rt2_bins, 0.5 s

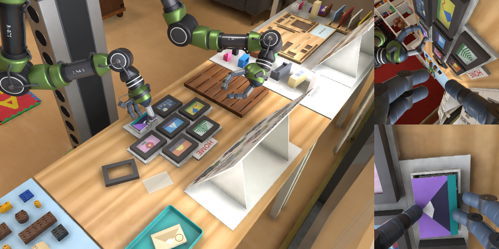R 317 -59 44, 1 3 -100, -100 4 -1, 41, tips 0 -25 145, 12 40 147, -12 27 148. L 523 178 133, -43 -83 -37, 70 -4 -72, 19, tips 0 19 145, 12 -18 147, -12 -17 147. Base. Camera 924 -625 839, -41 57 -71, 79 61 4

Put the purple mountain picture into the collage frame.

0 127 127 122 116 139 128 201 128 128 128 128 128 128 128 128 128 128 128 128 128 128 128 216 128 128 128 128 128 128 128 128 128 128 128 128
